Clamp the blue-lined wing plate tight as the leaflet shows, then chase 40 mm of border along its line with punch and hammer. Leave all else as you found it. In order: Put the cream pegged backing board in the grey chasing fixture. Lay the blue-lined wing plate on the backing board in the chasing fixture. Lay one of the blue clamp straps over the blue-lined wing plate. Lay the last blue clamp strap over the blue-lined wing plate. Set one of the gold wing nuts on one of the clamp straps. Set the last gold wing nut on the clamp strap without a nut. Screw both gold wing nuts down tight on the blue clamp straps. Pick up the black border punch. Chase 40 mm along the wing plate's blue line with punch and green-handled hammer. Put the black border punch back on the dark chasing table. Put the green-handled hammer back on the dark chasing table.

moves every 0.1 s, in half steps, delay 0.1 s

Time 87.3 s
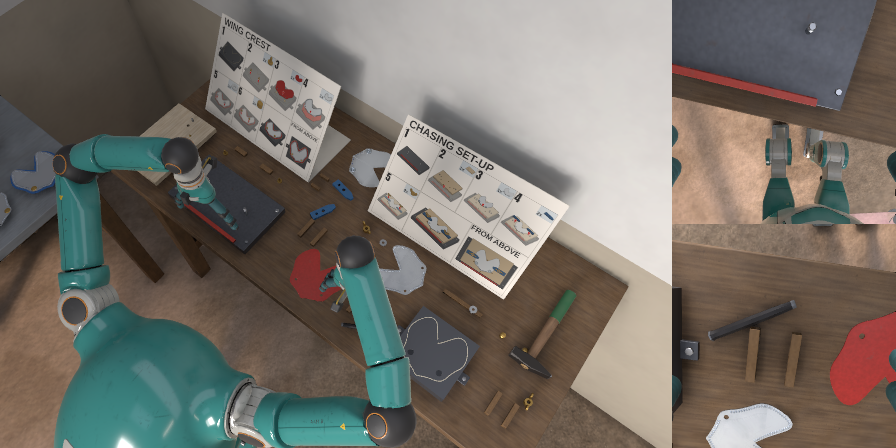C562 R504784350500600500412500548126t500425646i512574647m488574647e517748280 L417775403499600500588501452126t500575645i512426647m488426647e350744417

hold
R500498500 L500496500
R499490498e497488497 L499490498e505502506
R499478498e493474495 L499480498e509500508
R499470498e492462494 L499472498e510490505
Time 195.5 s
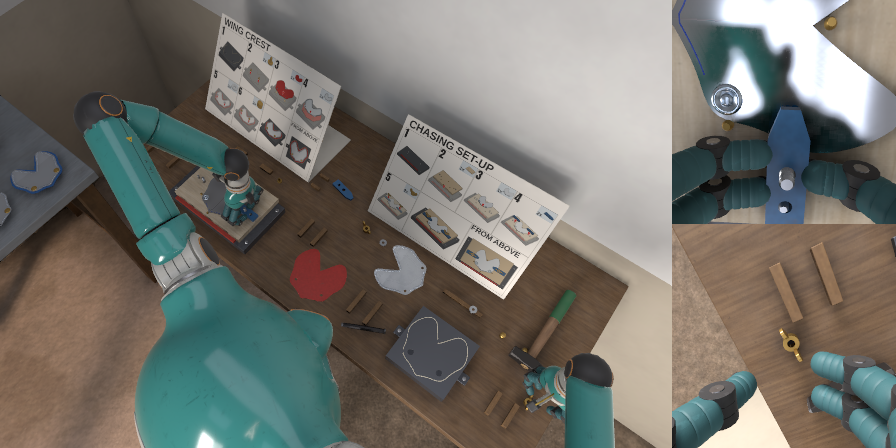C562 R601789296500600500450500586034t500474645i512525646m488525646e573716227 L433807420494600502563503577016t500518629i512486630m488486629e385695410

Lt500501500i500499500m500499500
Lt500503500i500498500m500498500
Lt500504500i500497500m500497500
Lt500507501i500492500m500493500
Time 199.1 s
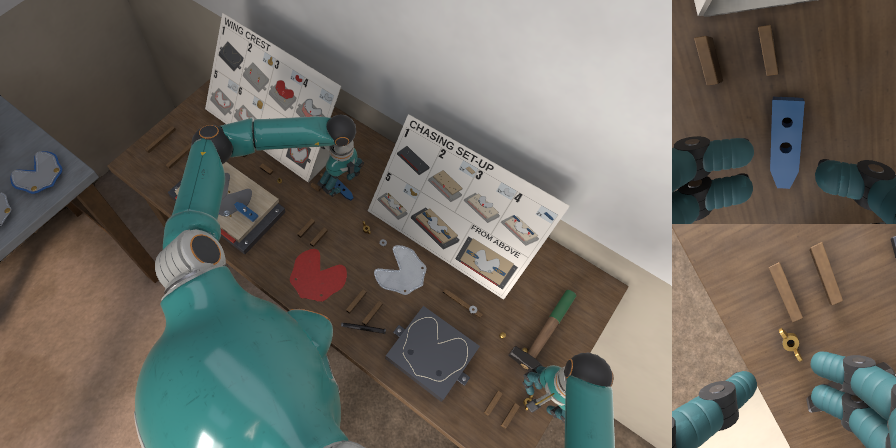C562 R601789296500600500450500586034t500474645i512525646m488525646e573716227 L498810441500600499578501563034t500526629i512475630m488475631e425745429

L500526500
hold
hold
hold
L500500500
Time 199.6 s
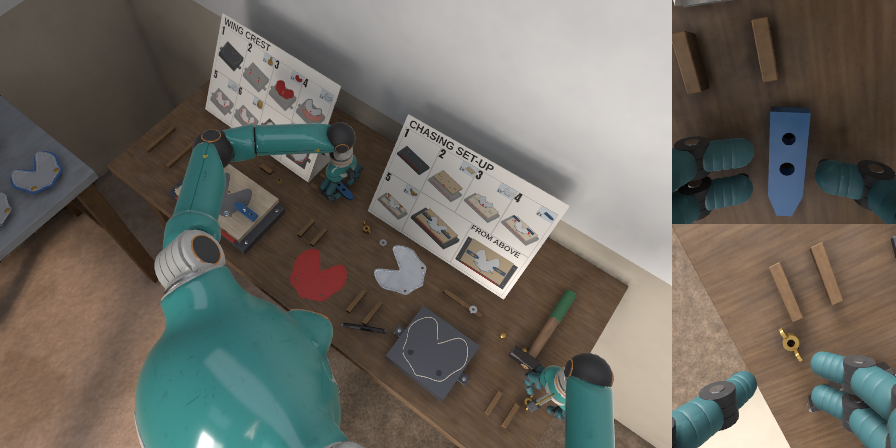C562 R601789296500600500450500586034t500474645i512525646m488525646e573716227 L498814441500600499578500563034t500526629i512475630m488475631e425748428

L500504500
L500508500
L500510500
L500508500
L500508500
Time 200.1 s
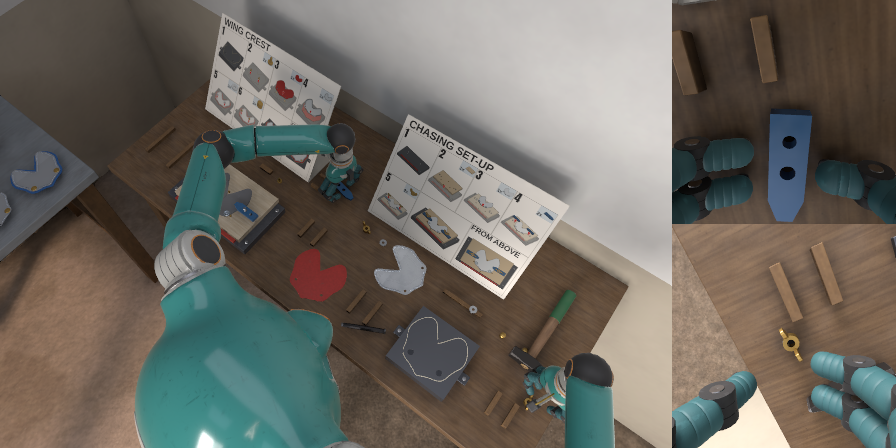C562 R601789296500600500450500586034t500474645i512525646m488525646e573716227 L498816441500600499578500563034t500526629i512475630m488475631e425748428

L500510500
L500510500
L500500500
Li500499501
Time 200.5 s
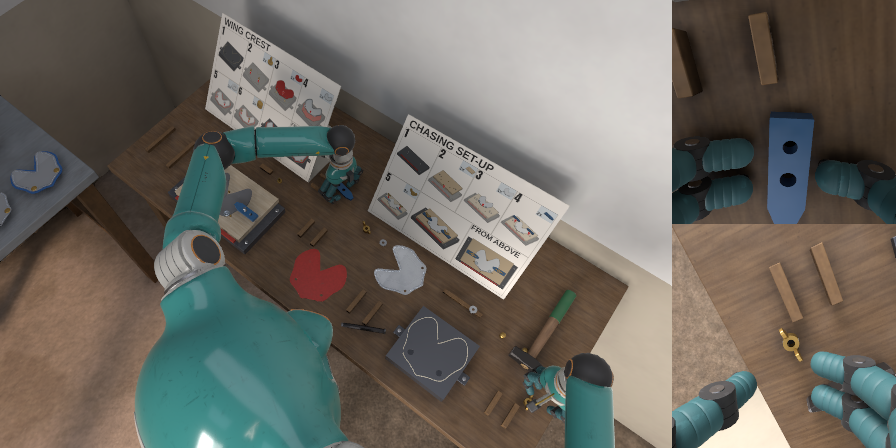C562 R601789296500600500450500586034t500474645i512525646m488525646e572716227 L498817441500600499578500563034t500526629i512475630m488475630e425749428

hold
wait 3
L500502500
L500504500t500496500i500504500m500504500
Lt500495500i500505500m500505500
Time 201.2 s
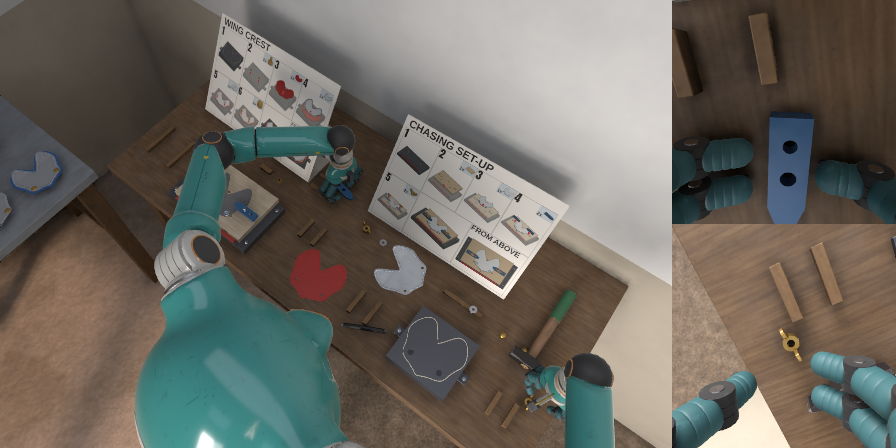C562 R601789296500600500450500586034t500474645i512525646m488525646e573716227 L498817441500600499578500563034t500526629i512475630m488475631e425749428

hold
Lt500497500i500505500m500505500
Lt500498500i500504500m500505500
Lt500498500i500504500
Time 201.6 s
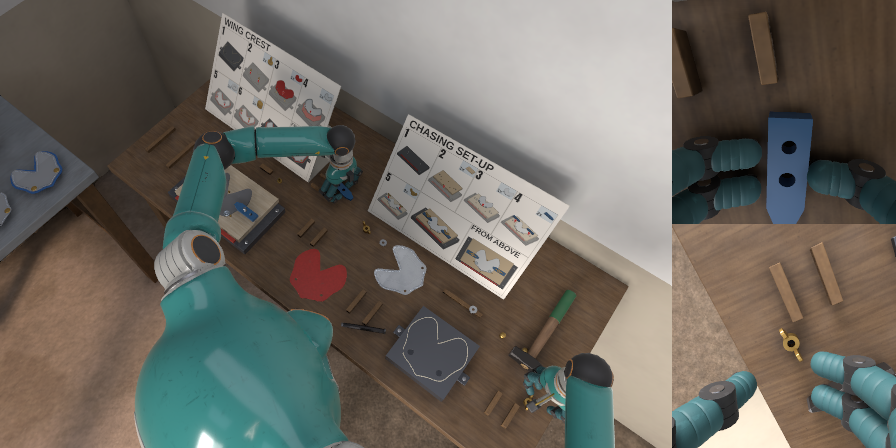C562 R601789296500600500450500586034t500474645i512525646m488525646e573716227 L498817441500600499578500563024t500521629i512480630m488481630e425749428

Lt500497500i500504500m500505500
Lt500501500i500504500m500505500
Lt500501500i500500501m500500501
Lt500494497i500504498m500504498
Lt500486493i500508495m500508495
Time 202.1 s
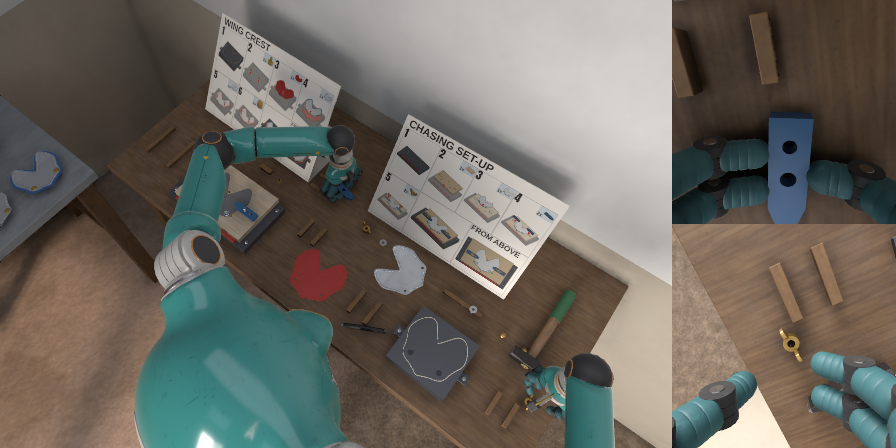C562 R601789296500600500450500586034t500474645i512525646m488525646e573716227 L498817441500600499578500563020t500521629i512484630m488485631e425749428

Lt500482490i500512493m500512493
Lt500485491
Lt500484491i500514494m500514493
hold
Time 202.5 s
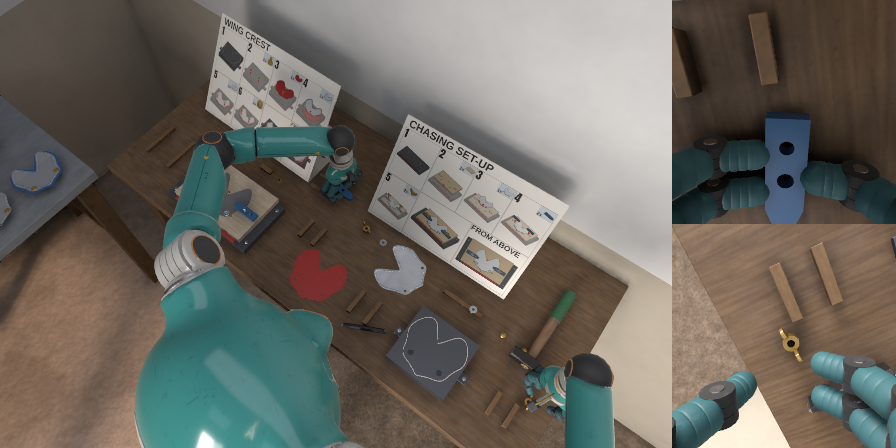C562 R601789296500600500450500586034t500474645i512525646m488525646e573716227 L498817441500600499578500563016t500518628i512484629m488485630e425749428

L501494502t500485492
L501486502
L502480499
L500476500
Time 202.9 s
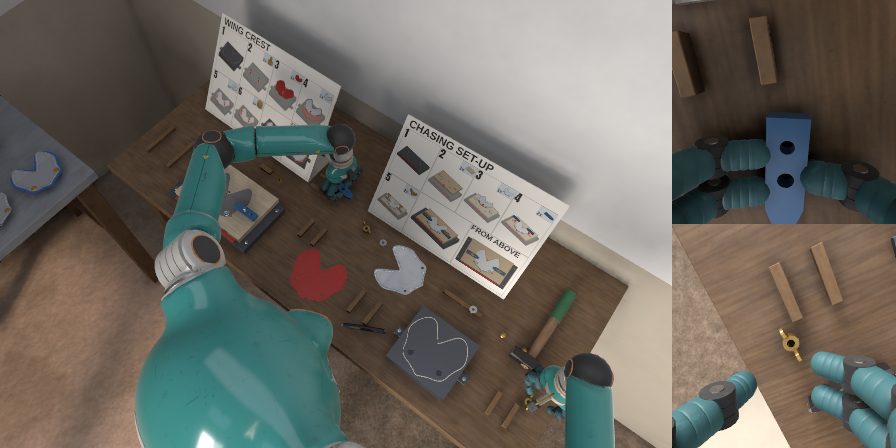C562 R601789296500600500450500586034t500474645i512525646m488525646e573716227 L498816441500600499578500563016t500518628i512485630m488485630e425749428

L500464500
L500452500
L500434500
L500424500
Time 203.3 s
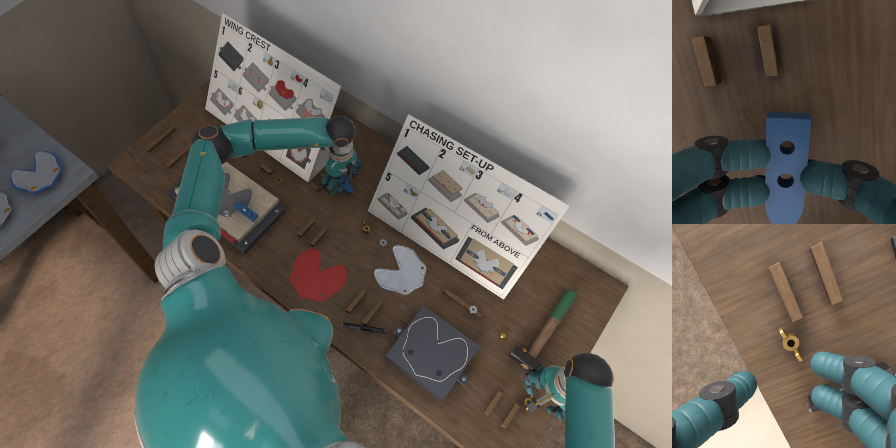C562 R601789296500600500450500586034t500474645i512525646m488525646e573716227 L498807441500600500578500563016t500518628i512485630m488485630e424745429

L500448500
L499484498
L500500500500500500500
hold
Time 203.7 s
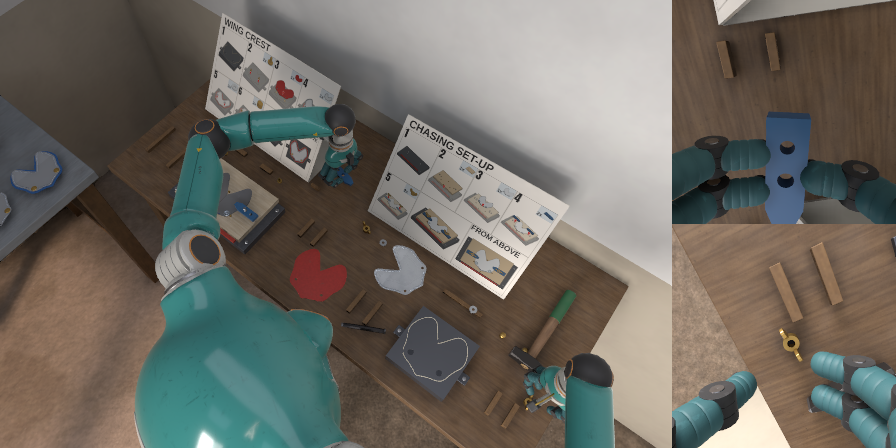C562 R601789296500600500450500586034t500474645i512525646m488525646e573716227 L498798441500600499578500563016t500518628i512485630m488485630e424740430

hold
hold
L463480502500498500500
L424462503500494500500
L399470504500494500500
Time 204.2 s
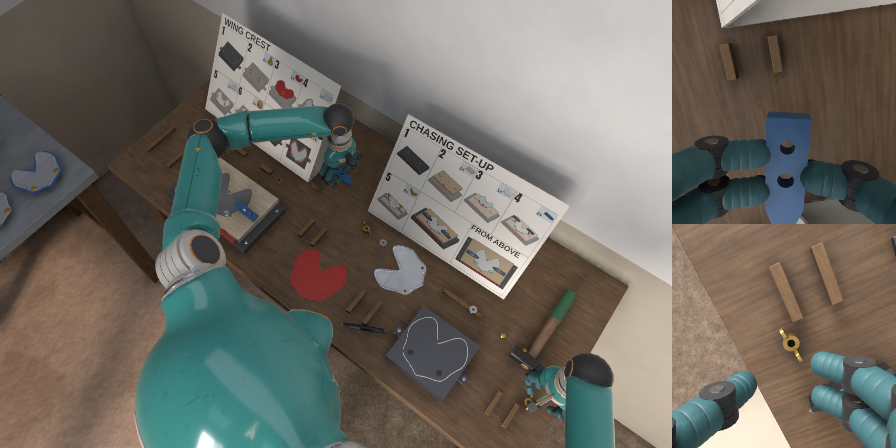C562 R601789296500600500450500586034t500474645i512525646m488525646e573716227 L495796441500600500578500563016t500518628i512485630m488485630e421739430

L388490503498494501500
L385498504498494501500
L383500504498494501500
L383500504498494501500
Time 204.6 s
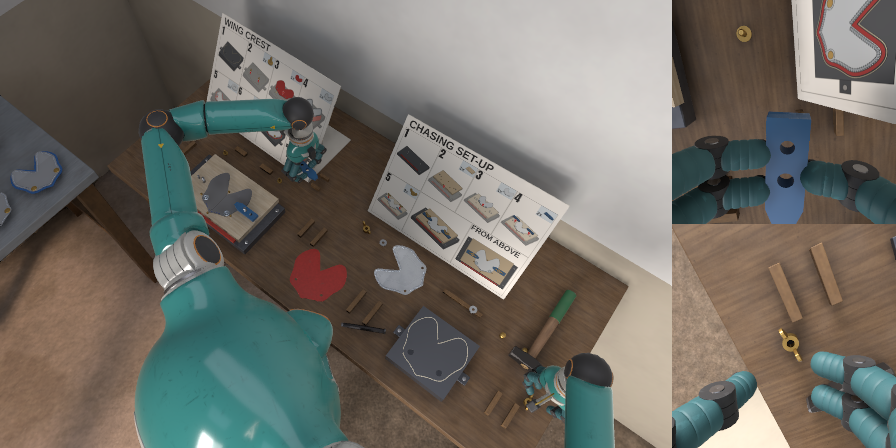C562 R601789296500600500450500586034t500474645i512525646m488525646e573716227 L471793442500600500574500567016t500518628i512485630m488485630e399725426

L385500504498494501500
L385500504498494501500i500514492
L383498506498492501500e485394440
L383498506499492502500e490418445
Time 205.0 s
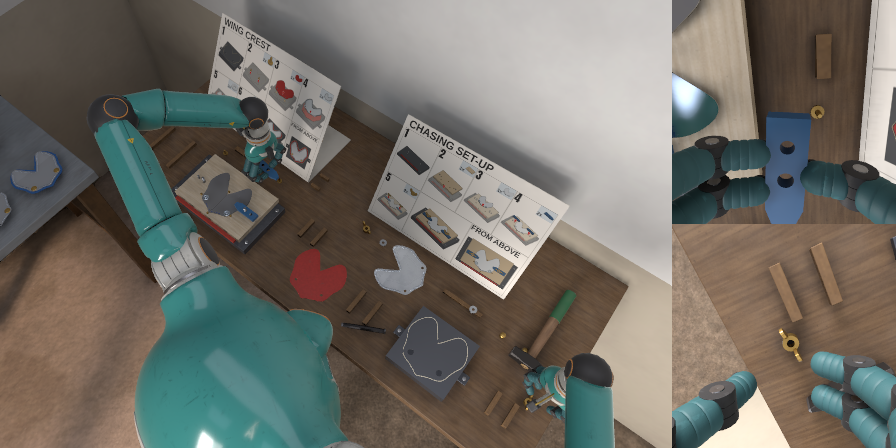C562 R601789296500600500450500586034t500474645i512525646m488525646e572716227 L445793443500600498571501570016t500518628i512485630m488485630e387699413

L383500506499494502500
L381500505498494501500
L385502506498494501500
L400526506499494502500
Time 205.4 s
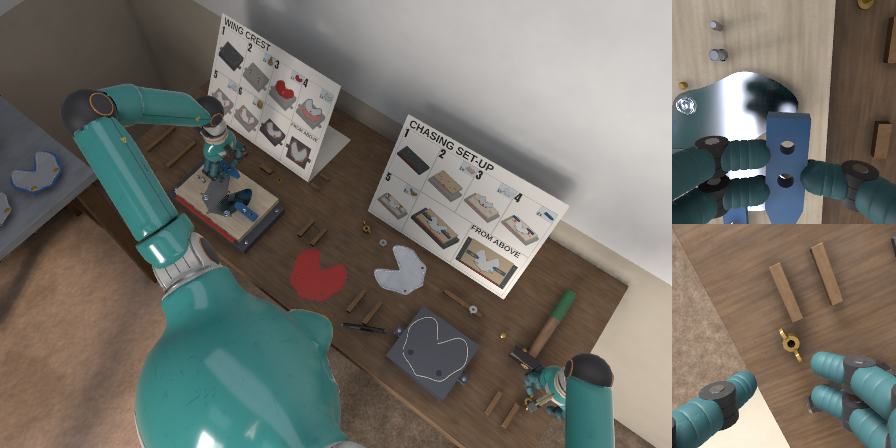C562 R601789296500600500450500586034t500474645i512525646m488525646e573716227 L419793444500600497567502574016t500518628i512485630m488485630e385684402

L420546504501494502500
L457534502
L485510500
hold
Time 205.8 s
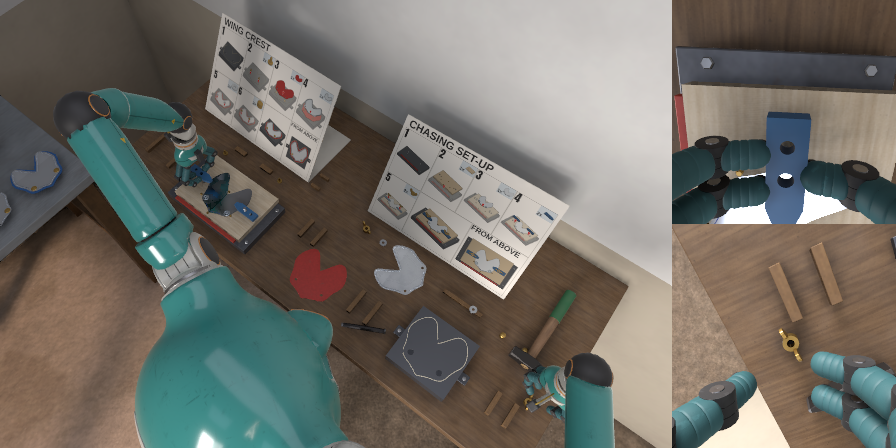C562 R601789296500600500450500586034t500474645i512525646m488525646e573716227 L402799445500600497564502577016t500518628i512485630m488485630e383684401

hold
L502500499
L502504499498500501500
L502508499498500499500
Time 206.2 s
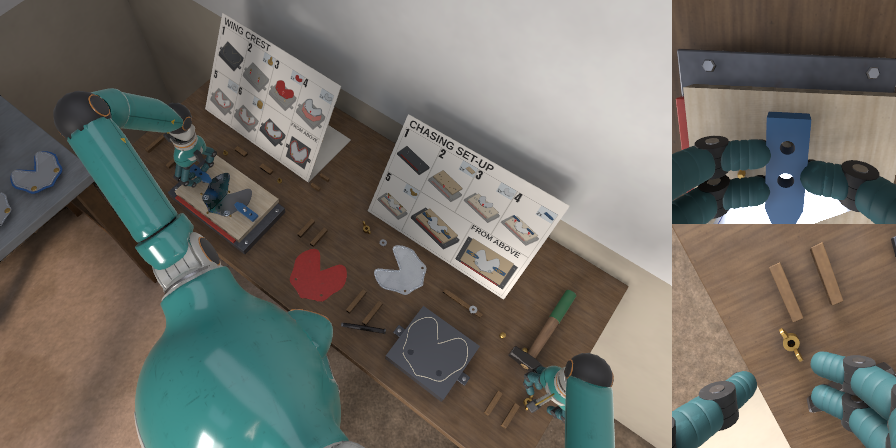C562 R601789296500600500450500586034t500474645i512525646m488525646e573716227 L402799444500600497564502577016t500518628i512485630m488485630e383684401

L502508499498500499500
L502508499498500499500
L502508499
L500510500
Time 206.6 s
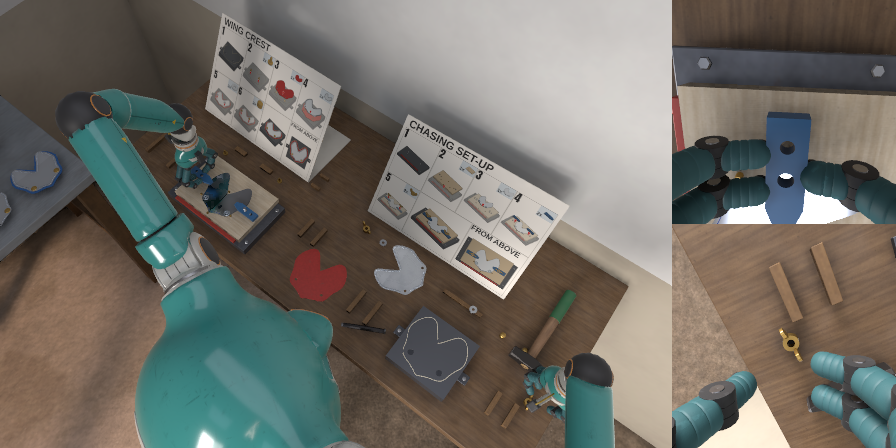C562 R601789296500600500450500586034t500474645i512525646m488525646e573716227 L403801444500600495564503577016t500518628i512485630m488485630e383686402

L500510500
L500510500
L500510500
L500510500
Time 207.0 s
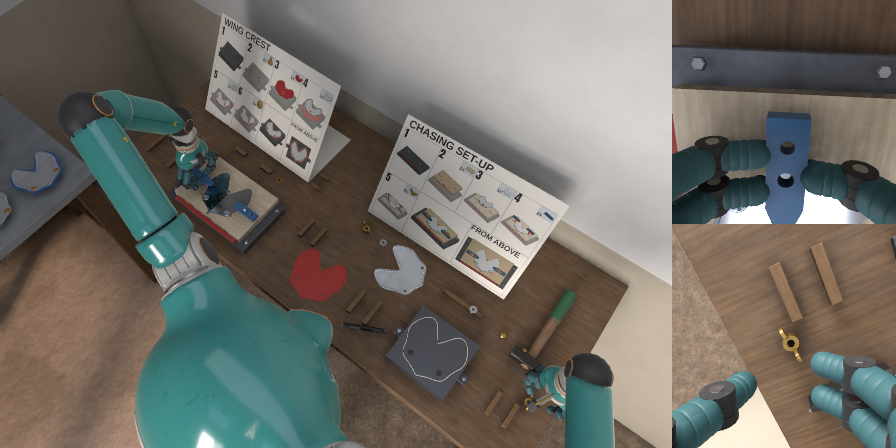C562 R601789296500600500450500586034t500474645i512525646m488525646e573716227 L403803444501600495564503577016t500518628i512485630m488485630e383687404

L500512500
L502512499
L502510499
L502510499
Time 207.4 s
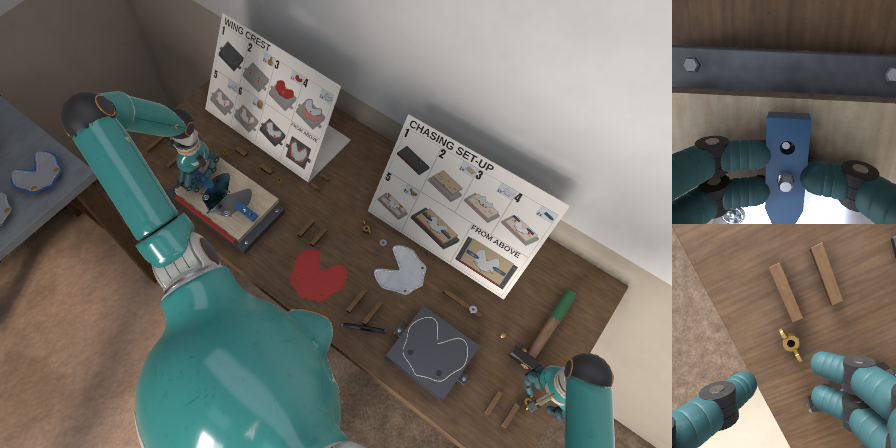C562 R601789296500600500450500586034t500474645i512525646m488525646e573716227 L402806444500600495564504577016t500518628i512485630m488485630e383689405

L500510500
L500510500t500485493i500514492
L500512500
L500500500
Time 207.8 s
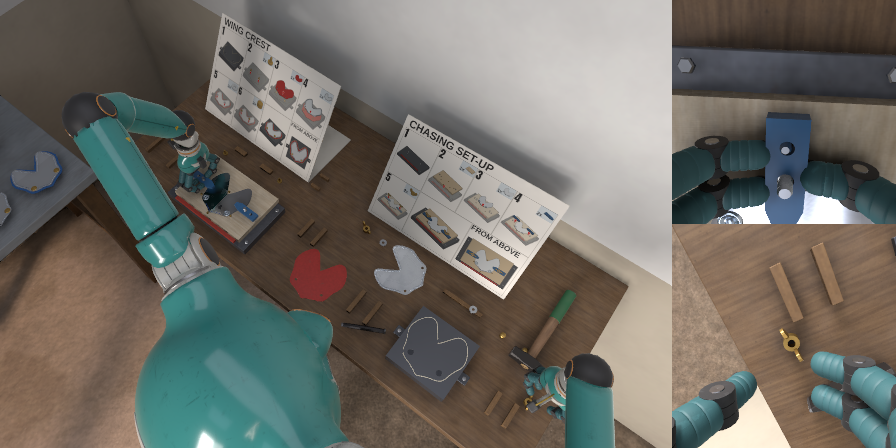C562 R601789295500600500450500586034t500474645i512525646m488525646e573716227 L403807444501600495564503577016t500518628i512485629m488485630e383690406

hold
hold
hold
hold
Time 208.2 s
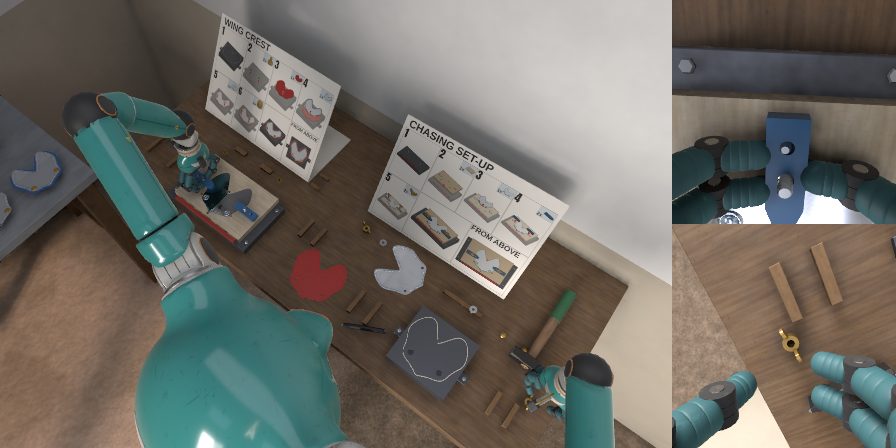C562 R601789296500600500450500586034t500474645i512525646m488525646e573716227 L402807444501600495564503577016t500518629i512485629m488485630e383689405

hold
Lt500489495i500510495m500510495
Lt500497499i500503499m500503499
Lt500501500i500499500m500499500
Lt500502500i500498500m500498500
Lt500503500i500497500m500497500
Lt500505501i500496500m500495500
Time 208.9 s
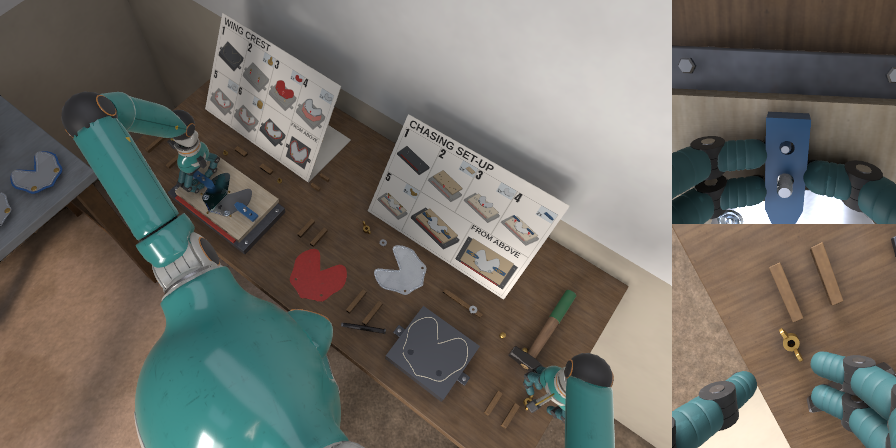C562 R601789296500600500450500586034t500474645i512525646m488525646e573716227 L403807444501600495564503577020t500520629i512483630m488483630e383689405

Lt500508502i500493500m500492500
Lt500508502i500493500m500494500
L500502500t500508502i500496501
hold
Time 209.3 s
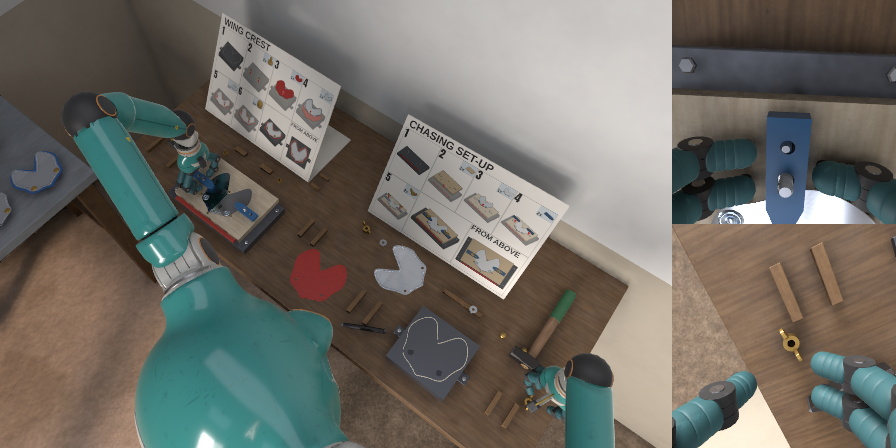C562 R601789296500600500450500586034t500474645i512525646m488525646e573716227 L403807444501600495564503577032t500525629i512476630m488476630e383689405

L500500500
L500490500
L500476500
L500456500t500498500
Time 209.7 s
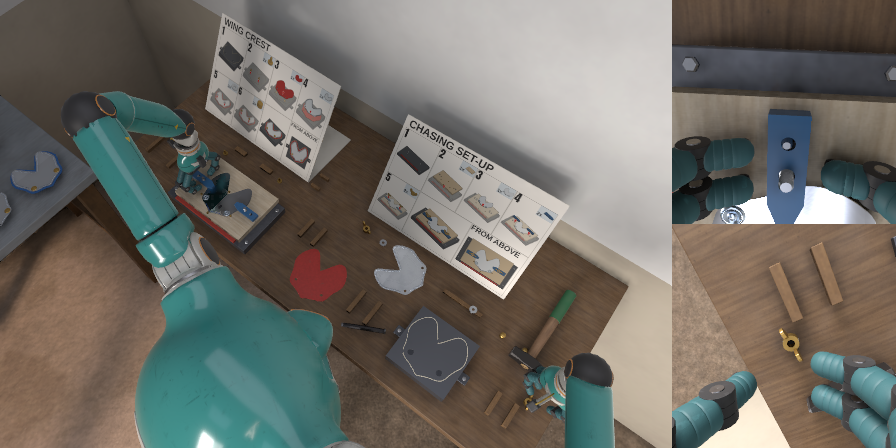C562 R601789296500600500450500586034t500474645i512525646m488525646e573716227 L403805444501600495564504577037t500530630i512476631m488476630e383689405

L500448500t500496499
L500466500
L500490500498500501500
hold
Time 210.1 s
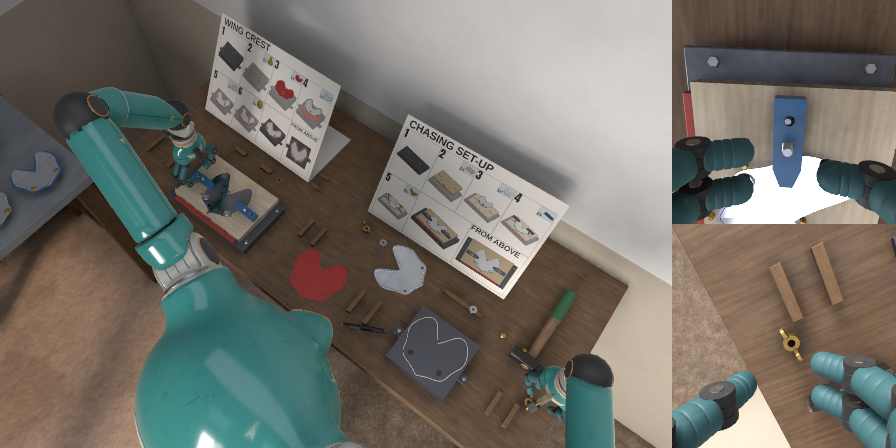C562 R601789296500600500450500586034t500474645i512525646m488525646e573716227 L402797444500600495564504577034t500527629i512476631m488476630e383684400

hold
Lt500500501i500499501m500500501
Lt500506507i500493507m500493507
L500500500t500521516i500477515m500477516
Lt500534516i500466515m500466516
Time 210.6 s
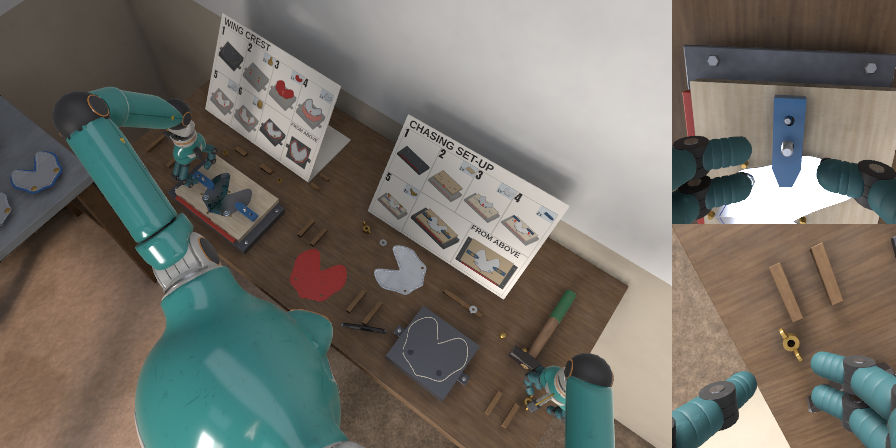C562 R601789296500600500450500586034t500474645i512525646m488525646e573716227 L403797444500600495564504577040t500529633i512472635m488472634e383684401

Lt500540510i500462510m500462510
Lt500527503
Lt500517498i500486499m500485499
Lt500507498i500493499m500493499
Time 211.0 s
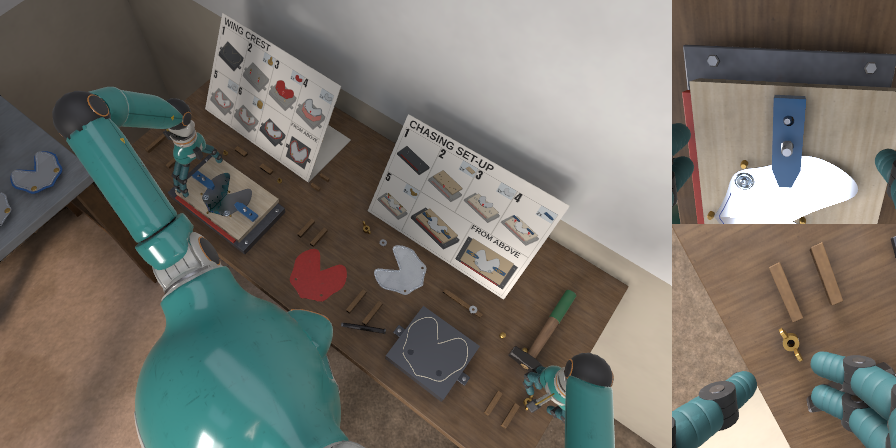C562 R601789296500600500450500586034t500474645i512525646m488525646e573716227 L403797444500600494564504577122t500570647i512431648m488431648e383684401

hold
L508492498t500496499i500504499m500504499
L533464491500504500500t500488500i500511500m500511500
L563444480502510499500t500488500i500511500m500511500
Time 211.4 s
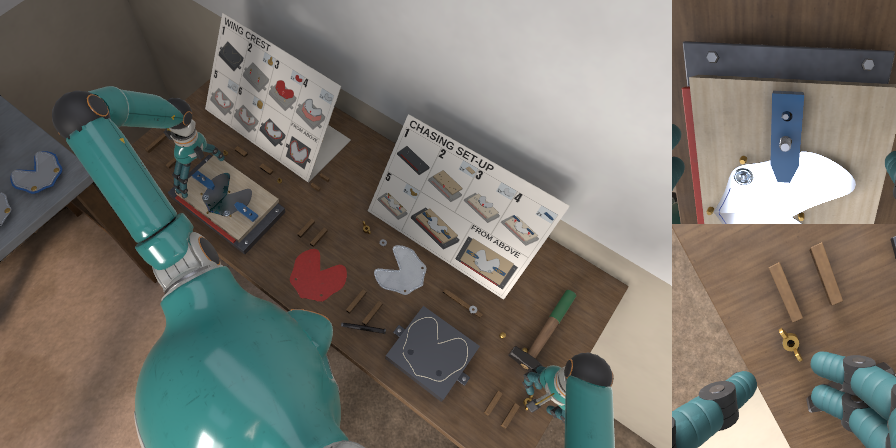C562 R601789296500600500450500586034t500474645i512525646m488525646e573716227 L404795444500600494564504577125t500572646i512430647m488430647e383683400

L592462472502512499500t500489500i500511500m500511500
L610488464502514499500t500493500i500511500m500510500
L616502463500514500500t500494500i500510500m500510500
L617500464499514498500t500495500i500510500m500510500e509536539
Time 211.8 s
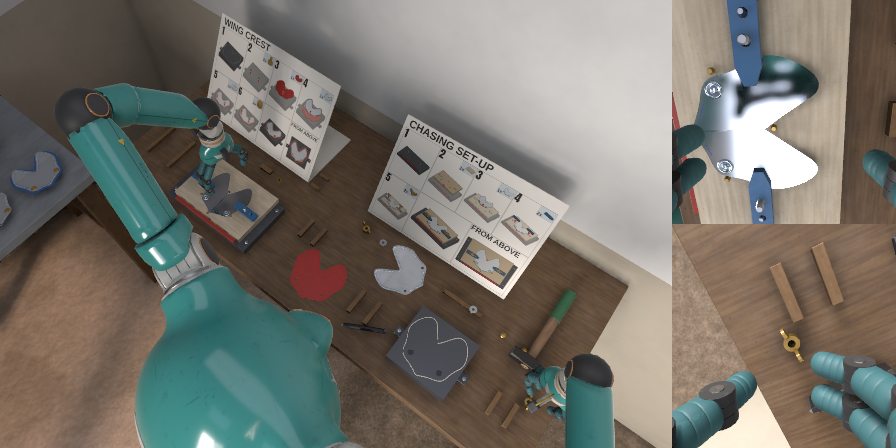C562 R601789296500600500450500586034t500474645i512525646m488525646e573716227 L425789437500600496571503570098t500559646i512444647m488444647e386680399

L616500463501512498500t500494500i500511500m500510500e506554548
L616500463501512498500t500493500i500511500m500511500e502580560
L608500465499512498500t500492500i500511500m500511500
L604500470501512498500t500492500i500511500m500511500e510648572
